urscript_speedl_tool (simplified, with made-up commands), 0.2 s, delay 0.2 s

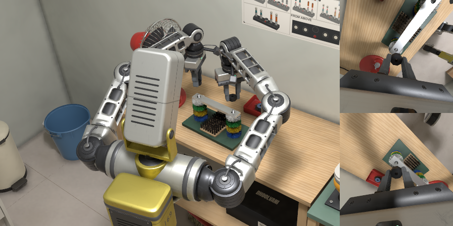R 110 1047 1389, 0 100 0, -98 0 -20, 29. L -13 1044 1505, 0 100 0, -36 0 -93, 29. Base. Camera 1247, -7 62 78, 99 11 0

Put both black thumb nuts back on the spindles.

right: speedl(in_tool([0.003, -0.004, 0.097, 0.00, 0.00, 0.00]), a=5)
right: rq_move(211)
left: speedl(in_tool([-0.001, -0.003, 0.103, 0.00, 0.00, -0.02]), a=5)
left: rq_move(212)
set_base([0.000, 0.000, 0.00])
